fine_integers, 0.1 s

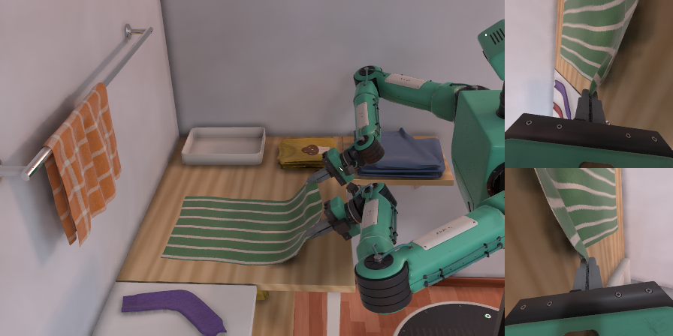R 552 -178 876, 83 -1 -56, 56 -1 83, 2. L 553 90 876, 83 -2 -55, -55 1 -83, 3. Base. Camera 553 1287 1807, 11 -85 -51, -99 -9 -6
55246,-17810,87594,16456,16107,8623,196,55287,9010,87592,-16151,16409,-8891,270,0,0,0

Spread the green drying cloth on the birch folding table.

53435,-17747,85745,16736,16375,8356,4,53476,9077,85653,-16417,16683,-8607,460,18,-1,0
